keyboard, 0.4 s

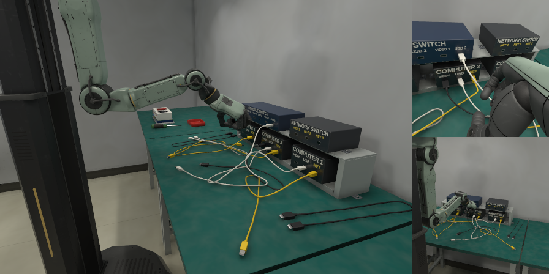R 113 252 913, 13 90 41, 94 1 -33, 14, tips 22 33 128, 23 80 131, 8 52 89, -13 49 79. Base. Camera 1211, -1 30 95, 100 2 0

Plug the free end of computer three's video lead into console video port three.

> a30 f25 s9 q22
